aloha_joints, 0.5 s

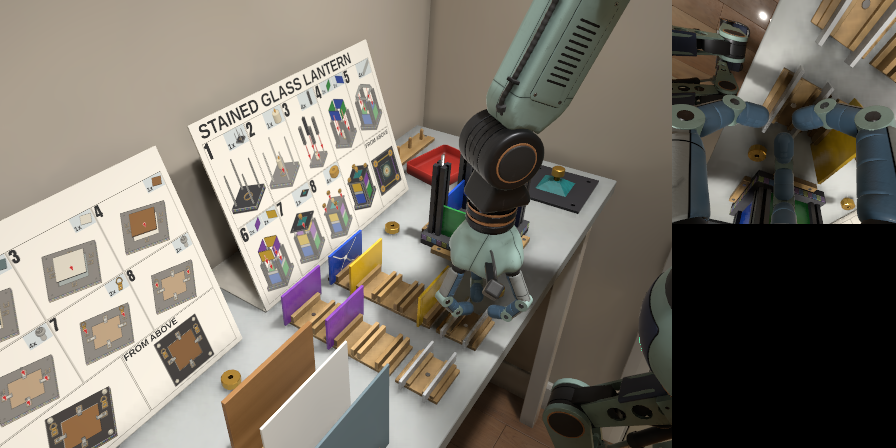R joints -31 15 134 -13 23 53, 266 176 830, -1 -1 -100, 99 -17 -1, 21, tips 0 -23 133, 14 8 133, -14 8 133. Torso joints 216. Base. Camera 158 774 1396, 39 -71 -58, -89 -46 -3
[-0.539, 0.263, 2.338, -0.233, 0.409, 0.919, 0.15, 0.000, -0.023, 0.133, 0.014, 0.008, 0.133, -0.014, 0.008, 0.133, 0.216, 0.000, 0.000, 0.000]

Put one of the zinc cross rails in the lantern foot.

[-0.537, 0.301, 2.345, -0.260, 0.357, 0.942, 0.07, 0.000, -0.015, 0.132, 0.010, 0.006, 0.131, -0.012, 0.006, 0.131, 0.216, 0.000, 0.000, 0.000]
